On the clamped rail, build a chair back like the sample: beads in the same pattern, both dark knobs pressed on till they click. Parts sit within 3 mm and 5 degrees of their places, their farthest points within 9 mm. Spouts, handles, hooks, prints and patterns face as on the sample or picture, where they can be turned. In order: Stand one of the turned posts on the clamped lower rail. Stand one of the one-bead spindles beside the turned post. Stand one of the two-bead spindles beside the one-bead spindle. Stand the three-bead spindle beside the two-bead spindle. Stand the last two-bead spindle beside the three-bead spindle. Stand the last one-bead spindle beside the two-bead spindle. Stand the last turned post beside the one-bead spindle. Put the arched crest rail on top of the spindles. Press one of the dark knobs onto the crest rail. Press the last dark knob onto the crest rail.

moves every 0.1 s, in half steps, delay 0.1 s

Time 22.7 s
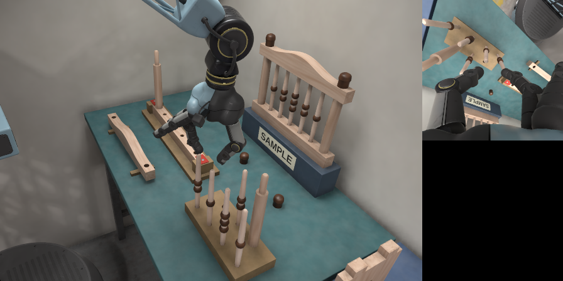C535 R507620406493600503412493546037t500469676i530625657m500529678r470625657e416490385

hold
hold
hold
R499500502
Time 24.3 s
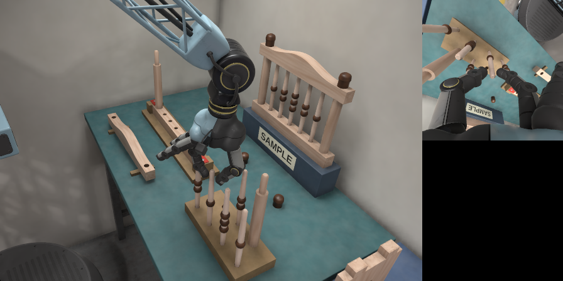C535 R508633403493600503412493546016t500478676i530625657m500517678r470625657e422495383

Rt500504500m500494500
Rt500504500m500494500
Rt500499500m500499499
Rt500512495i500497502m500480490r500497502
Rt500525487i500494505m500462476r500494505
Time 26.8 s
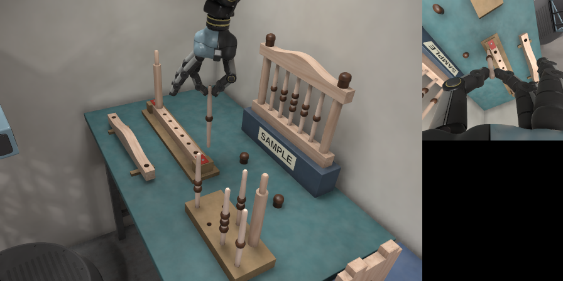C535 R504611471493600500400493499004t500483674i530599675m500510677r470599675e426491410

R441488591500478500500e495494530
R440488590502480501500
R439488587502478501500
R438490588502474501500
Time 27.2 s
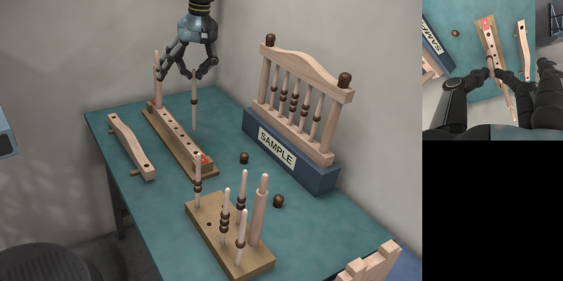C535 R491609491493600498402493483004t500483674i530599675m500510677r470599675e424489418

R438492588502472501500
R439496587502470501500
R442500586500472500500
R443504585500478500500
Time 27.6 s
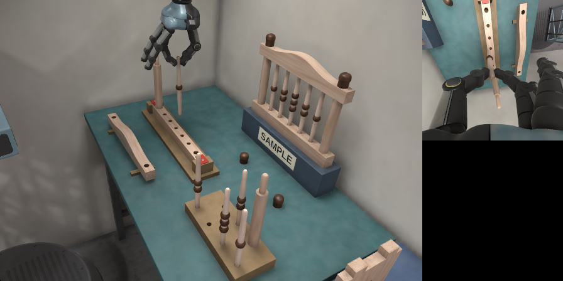C535 R478607510493600498407493463004t500483674i530599675m500510677r470599675e424489426

R446514579502488501500
R454524568502496501500
R469532544500498500500
R483530522500498500500
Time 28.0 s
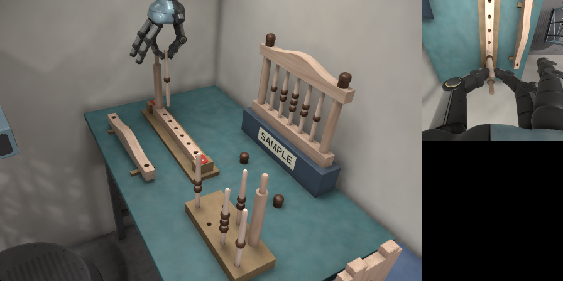C535 R466611528493600497412492453004t500483674i530599675m500510677r470599675e427492438

R493518507
R500506500
hold
hold
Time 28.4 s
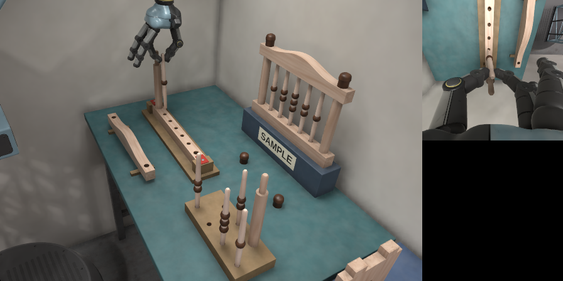C535 R465615530493600496412492453004t500483674i530599675m500510677r470599675e428493439

hold
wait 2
R500514500499500502500
R500530500500500504500
R502534501
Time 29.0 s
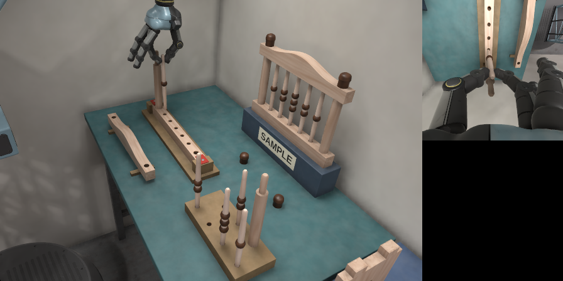C535 R464617530492600496412491453004t500483674i530599675m500510677r470599675e429493439

R501530498
R498524499
R500522500
R500522500
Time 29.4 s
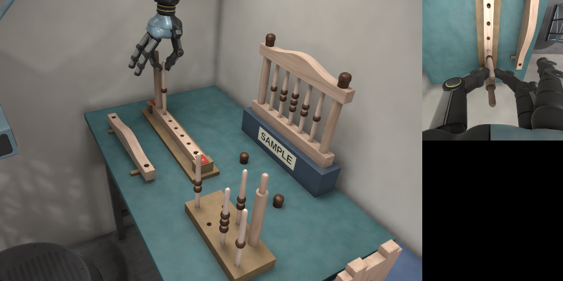C535 R465623530491600496412491453004t500483674i530599675m500511677r470599675e432497440

R500528500
R500530500
R499526497
R499520497
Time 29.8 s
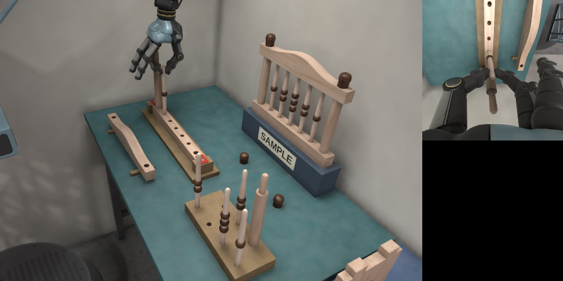C535 R465627530491600496413491452004t500483674i530599675m500511677r470599675e434499441

hold
hold
R500504500t500517493m500473486
R500500500t500499500m500499500
R501500498m500499500
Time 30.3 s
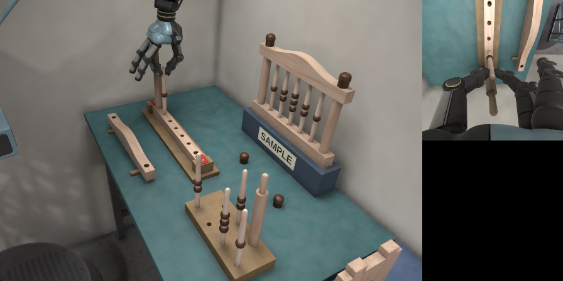C535 R465627530491600496413491452005t500483674i530599675m500511677r470599675e434498441

R499500497m500499500
Rt500500499m500500499
Rm500500499
R500500500t500496500i500502499m500504499r500502499
Rt500489501i500513492m500513500r500513492
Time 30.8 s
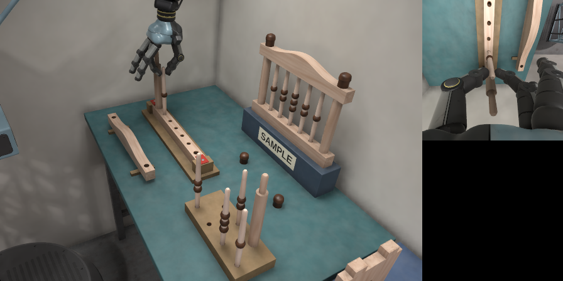C535 R465627530491600496412491453011t500480674i530599675m500514677r470599675e434498441

R500486500t500484501i500519488m500516500r500519488
R500468500t500490502i500518487m500511501r500518487
R504450486t500496501
R509442468i500505496r500505496
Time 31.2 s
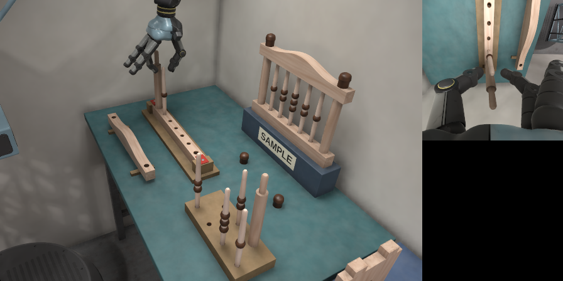C535 R465623530491600496412491453037t500468675i530617664m500528678r470617664e433497440

R518452443500504500500t500502500
R526472419500510500500
R532488406500520500500i500505496r500505496
R531496404500530500500i500504496r500504496
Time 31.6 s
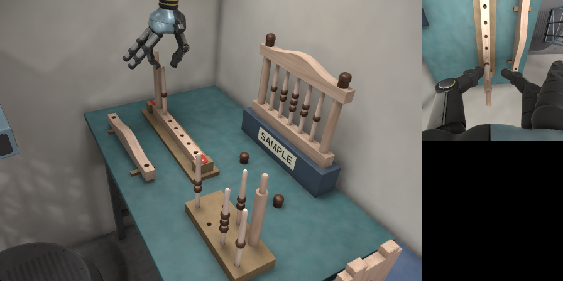C535 R469614516492600497410491457036t500469676i530621660m500529678r470621660e426490431

R531500401498534499500
R532502399497534501500
R533502397497532501500
R534504396500528500500e479488451
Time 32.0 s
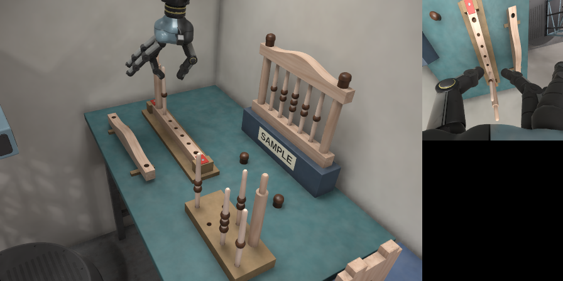C535 R477614492491600499402491484036t500469676i530624657m500529678r470624657e418485418

R534504396498526499500e480490454
R534504396498526499500
R532506399498526499500
R533504397498528499500
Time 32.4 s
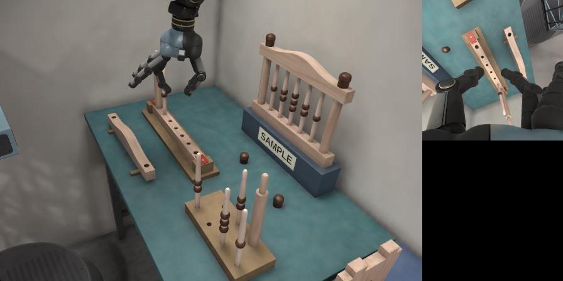C535 R483615472492600500400492501036t500469676i530624657m500529678r470624657e415483411

R534504396498530499500
R533506397498532499500
R529508407498536499500
R527508415498538499500
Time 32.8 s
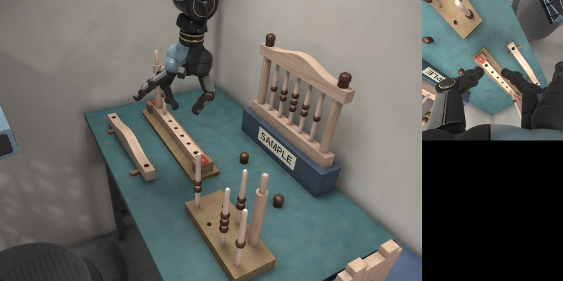C535 R490616450493600502403492524036t500469676i530624657m500529678r470625657e412482404

R526508419498532499500
R526508419498524499500
R527512418500514500500
R526516419500506500500
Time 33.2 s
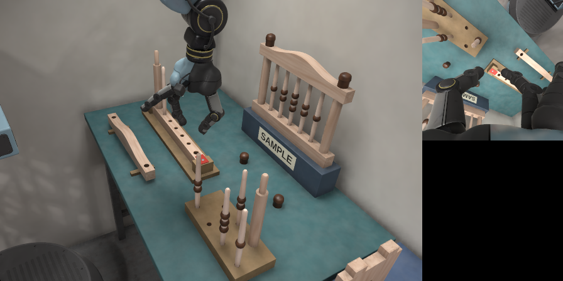C535 R496618432493600503411493545036t500469676i530624657m500529678r470625657e411483399

R522520433
R512522455
R506516480
hold
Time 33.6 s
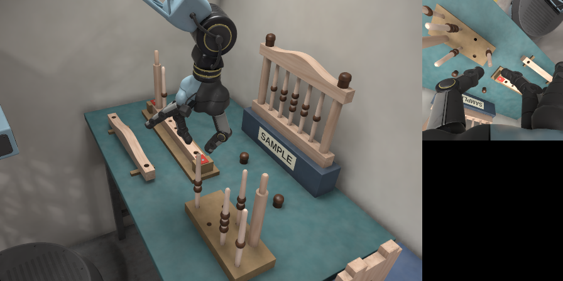C535 R499622419493600503412492546036t500469676i530624657m500529678r470625657e413486392

hold
R500498500
hold
hold
hold
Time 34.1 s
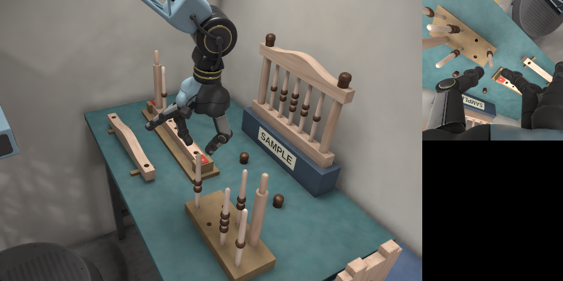C535 R500622419494600503412493546036t500469676i530624657m500529678r470625657e414486392

R500512500t500502500m500498500
R498526499t500504500m500495500
R498536499t500504500
R498536499t500504500m500495500
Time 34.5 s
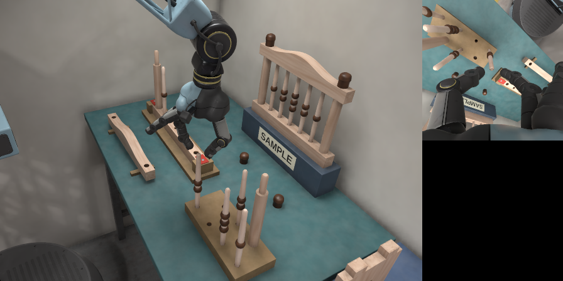C535 R500627418493600503412493546029t500472676i530624657m500525678r470625657e416488391

R500532500t500504500m500495500
R500526500t500504500m500495500
R500514500t500504500m500495500
R498504499t500504500m500495500
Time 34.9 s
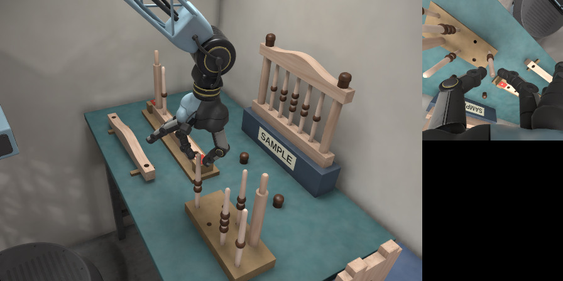C535 R500633419493600503412493546021t500476676i530624657m500520678r470625657e419490391

Rt500504500m500495500
Rt500504500m500495500
Rt500504500m500495500
Rt500504500m500495500
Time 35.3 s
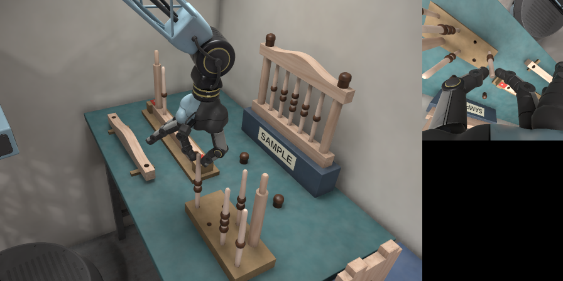C535 R499633418494600503412493546009t500481676i530624657m500514678r470625657e419490391

Rt500505498i500499501m500491496r500499501
Rt500518492i500495505m500471485r500495505
Rt500530484i500493506m500456470r500493506
Rt500533481i500493506m500452465r500493506
R500496500t500534481i500492506m500451465r500492506
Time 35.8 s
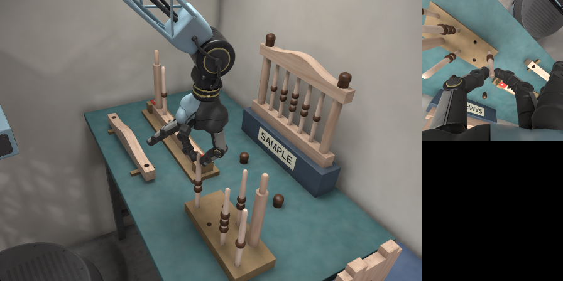C535 R499633418494600503412493546005t500483675i530621661m500511677r470621660e419490391

R500480500t500533481i500492506r500492506
R500462504i500492506r500492506
R495448523i500492505r500492505
R487444546500498500500i500493505r500493505
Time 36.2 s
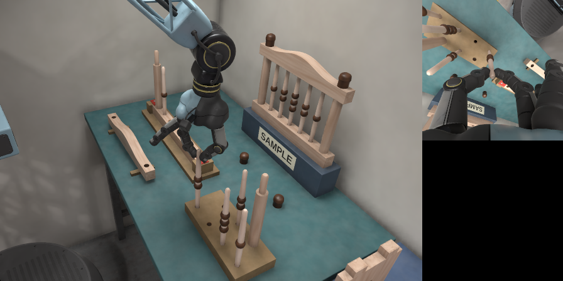C535 R499629419494600503412493546004t500484674i530611668m500511677r470611668e417488391

R479454570500492500500
R474470584500484500500i500496502r500496502
R475480591500472500500i500502499r500502499
R473484592499464502500i500502498r500502498e503498521
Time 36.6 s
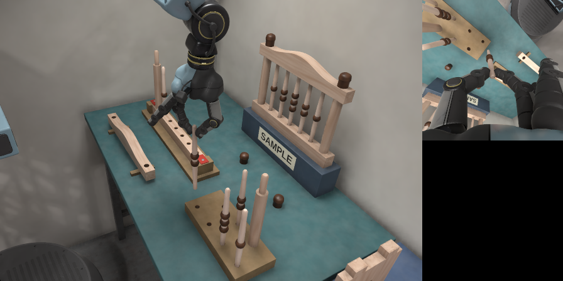C535 R495619432494600502409493541004t500484674i530604673m500511677r470604673e412483398

R470486597501464503500i500499500r500499500e509500520
R471488600502464501500
R470488605502466501500i500495502r500495503
R469488606502468501500i500495502r500495503
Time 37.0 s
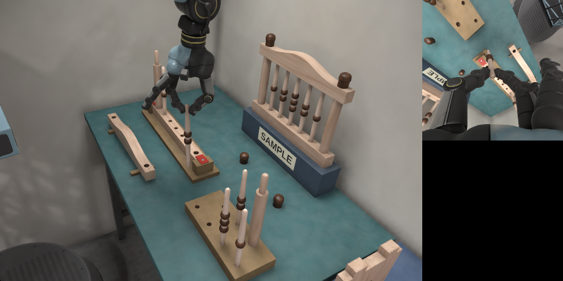C535 R489616456493600500401493512004t500484674i530603673m500511677r470603673e413483405

R469490606502468501500i500495502r500496502
R469490606502468501500i500494502
R469492604502466501500
R470494597502464501500r500498500
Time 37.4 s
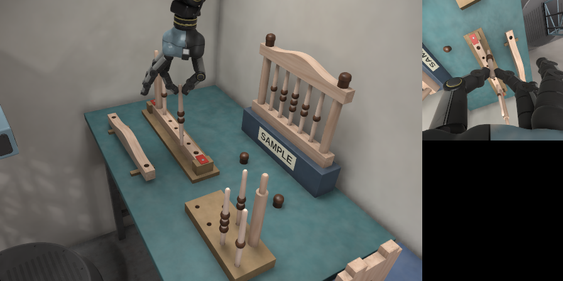C535 R483614476492600499401492491004t500484674i530597675m500511677r470599675e416483411

R474494588502464501500
R478494581502464501500r500497501
R477496576502466501500
R479498577503472499500
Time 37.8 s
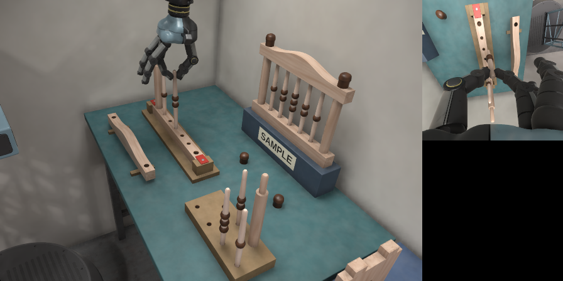C535 R477612498492600497408491461004t500484674i530594676m500511677r470596676e423487420

R476502582503484499500
R476506582500496500500
R482512565
R488516540
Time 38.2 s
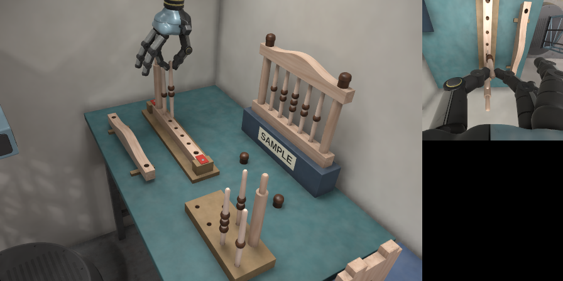C535 R472613515492600496413491452004t500484674i530594676m500511677r470595676e427491430

R494510517
R498502503
hold
hold
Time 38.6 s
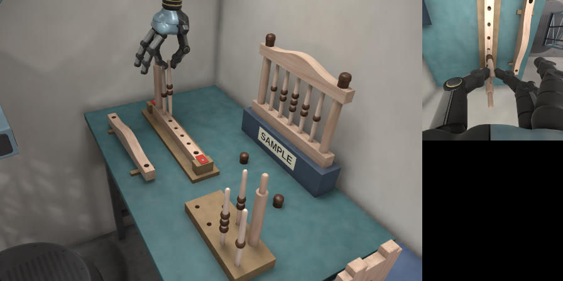C535 R471615519492600496413492452004t500484674i530594676m500511677r470595676e428492431

hold
hold
hold
R499514502
R501528503497500501500
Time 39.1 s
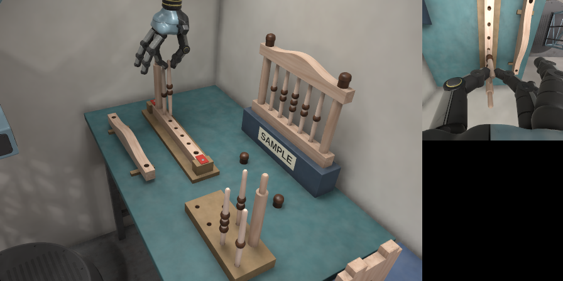C535 R471615519492600497413492452004t500484674i530594676m500511677r470595676e428492431

R501532503
R499528502
R498522499
R500520500
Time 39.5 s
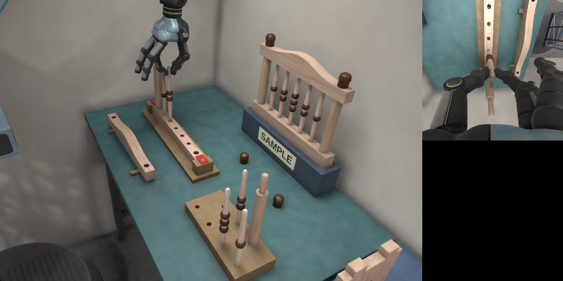C535 R471622519492600495413491452004t500484674i530594676m500511677r470595676e431495433

R500522500
R500526500
R501528498
R500526500
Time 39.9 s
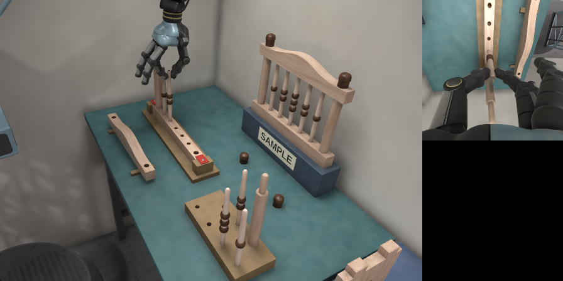C535 R471626519492600495413491452004t500484674i530594676m500511677r470595676e433496434

R498518499
hold
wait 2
R500504500t500517493m500472486
R500500500t500499500m500499500
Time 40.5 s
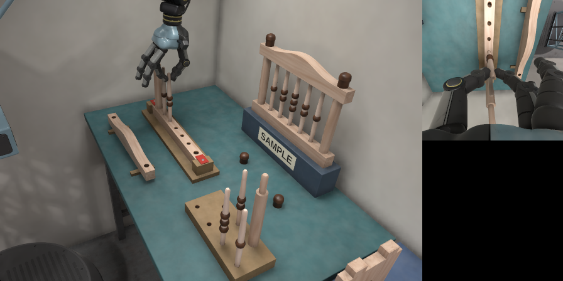C535 R471627519492600495413491452004t500484674i530594676m500512677r470595676e433497435

R500500500m500499500
Rm500500499
Rt500500499m500500499
Rt500499500i500502499r500502499
Rt500495500i500506498m500505500r500505497
R500498500t500488501i500517491m500512500r500516491
